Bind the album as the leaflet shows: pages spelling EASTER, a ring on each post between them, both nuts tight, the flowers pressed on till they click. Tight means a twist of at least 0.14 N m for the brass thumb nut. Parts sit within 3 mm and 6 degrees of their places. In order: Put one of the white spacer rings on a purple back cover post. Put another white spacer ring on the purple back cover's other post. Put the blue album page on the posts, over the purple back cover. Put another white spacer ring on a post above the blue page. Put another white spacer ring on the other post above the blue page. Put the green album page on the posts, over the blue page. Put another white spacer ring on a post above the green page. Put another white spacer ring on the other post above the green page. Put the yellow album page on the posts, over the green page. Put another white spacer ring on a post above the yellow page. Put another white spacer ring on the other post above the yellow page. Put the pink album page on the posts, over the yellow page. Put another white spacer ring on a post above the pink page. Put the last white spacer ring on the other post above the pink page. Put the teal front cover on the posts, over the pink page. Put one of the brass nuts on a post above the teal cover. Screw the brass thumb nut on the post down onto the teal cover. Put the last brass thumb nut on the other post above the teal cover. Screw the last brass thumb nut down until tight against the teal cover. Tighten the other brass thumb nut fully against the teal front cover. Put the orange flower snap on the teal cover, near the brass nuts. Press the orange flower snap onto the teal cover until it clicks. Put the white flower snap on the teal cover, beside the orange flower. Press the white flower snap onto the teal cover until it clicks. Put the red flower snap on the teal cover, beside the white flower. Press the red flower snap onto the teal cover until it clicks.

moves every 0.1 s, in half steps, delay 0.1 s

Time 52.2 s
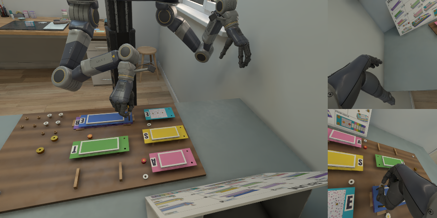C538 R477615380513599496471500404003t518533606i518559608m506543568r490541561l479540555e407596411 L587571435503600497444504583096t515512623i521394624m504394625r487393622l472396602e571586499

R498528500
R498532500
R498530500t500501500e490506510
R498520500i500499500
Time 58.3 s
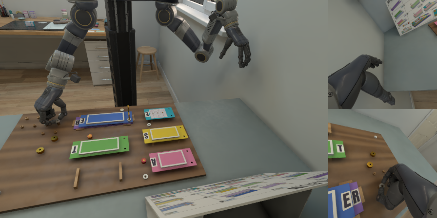C538 R409621370512599493447500416004t518533607i519559608m506543569r490541561l478541556e374603454 L587571435503600497444504583096t515512623i521394624m504394625r487393622l472396602e571586499

R549440518500492500500e495482440
R571460526500488500500e506488440
R586482529500484500500e519498447
R591494532500484500500e528502451
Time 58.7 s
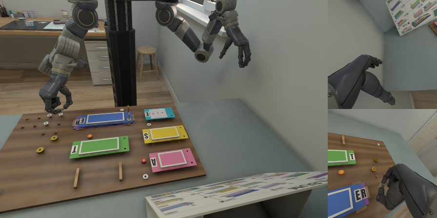C538 R419609373512599493451500413004t518533607i519559608m506543569r490541561l478541555e373600443 L587571435503600497444504583096t515512623i521394624m504394625r487393622l472396602e571586499

R591498534500484500500e534502450
R591500532500482500500e540502447
R593500531500482500500e548502445
R593500531502484500500e553500444
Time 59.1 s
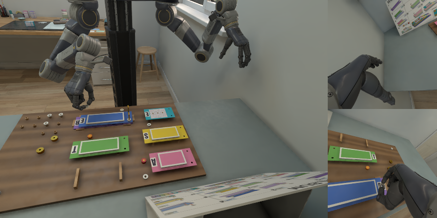C538 R439609380513599494463499407004t518533607i519559608m506543569r490541561l478541555e381600432 L587571435503600497444504583096t515512623i521394624m504394625r487393622l472396602e571586499

R591500532502484500500e558496447
R591500532500484500500e563496452
R589500532500484498500e566494455
R575498527500486498500
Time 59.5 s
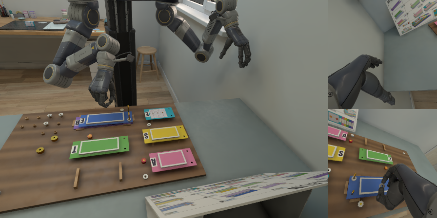C538 R462609388513599497476500403004t518533607i519559608m506543569r490541561l478541555e397599417 L587571435503600497444504583096t515512623i521394624m504394625r487393622l472396602e571586499

R558498520500488500500
R540500514500492500500
R522500510e518492488
R509498506500498498500e505494493
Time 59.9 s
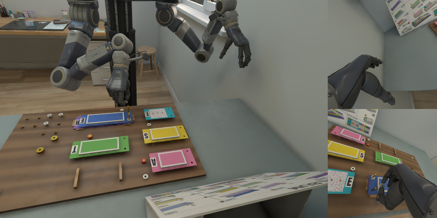C538 R473609391513599498483500401004t518533607i519559608m506543569r490541561l478541555e405598413 L587571435503600497444504583096t515512623i521394624m504394625r487393622l472396602e571586499

Re500498498
hold
hold
hold
R498510498
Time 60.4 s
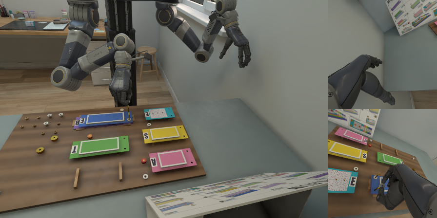C538 R475609392514599498484500401004t518533607i519559608m506543569r490541561l478541555e405597412 L587571435503600497444504583096t515512623i521394624m504394625r487393622l472396602e571586499

R495520497
R495520497
R498512498
R498508500
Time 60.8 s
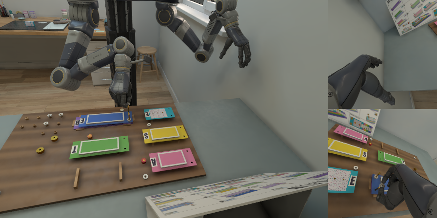C538 R475612391514599498484500401004t518533607i519559608m506543569r490541561l478541555e403599414 L587571435503600497444504583096t515512623i521394624m504394625r487393622l472396602e571586499

R498506500
R498506500i500498500
R500508500
R498512500
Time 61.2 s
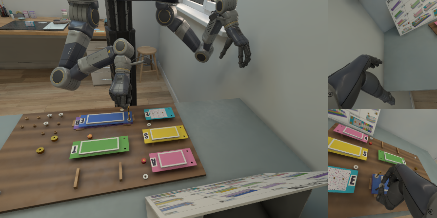C538 R474613391514599497484500401004t518533606i519559608m506543569r490541561l478541555e403599415 L587571435503600497444504583096t515512623i521394624m504394625r487393622l472396602e571585499

R496512501
R496518501
R498528500
R498534500e486506513
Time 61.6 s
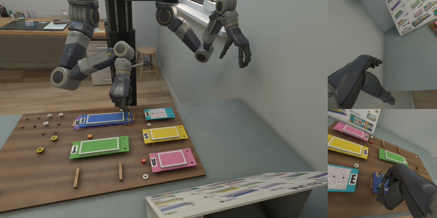C538 R474616391514599497484500401004t518533607i518559608m506543569r490541561l478541555e402601417 L587571435503600497444504583096t515512623i521394624m504394625r487393622l472396602e571586499

R498532500t500501499
R498520500i500499500
R498508500t500499500i500501500
Rt500497500i500502500
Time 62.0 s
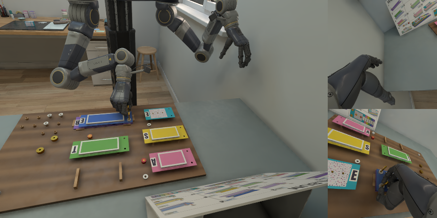C538 R475623391514599498484500401004t518533607i518559609m506543569r490541561l478541555e399602420 L587571435503600497444504583096t515512623i521394624m504394625r487393622l472396602e571586499

Rt500496501i500504500
R498500500t500494500i499508499m500500501r500500501l500500501
Rt499497500m500500503r500500502l500500502
Rm500500504
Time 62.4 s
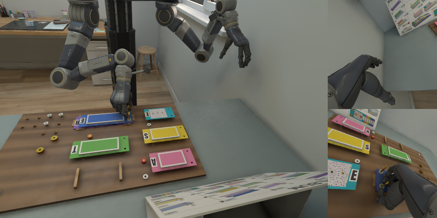C538 R474623391514599498484500401010t518528607i518563608m506543569r490541561l478541556e399602420 L587571435503600497444504583096t515512623i521394624m504394625r487393622l472396602e571586499

Rm500500504r500500502
R498496502r500500502l500500501
R498484502i500499500r500500502
R498470500r500500502l500499501
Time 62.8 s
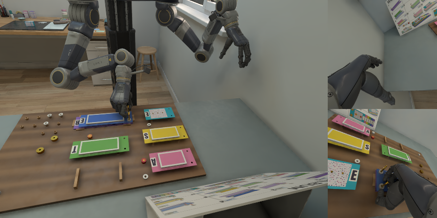C538 R474623391514599498484500401014t517527607i517568608m506543573r490541564l478541558e399602420 L587571435503600497444504583096t515512623i521394624m504394625r487393622l472396602e571586499

R498452498
R495442487500496502500
R486452454501488504500l501500501e490468463
R476470425501482506500e467464470
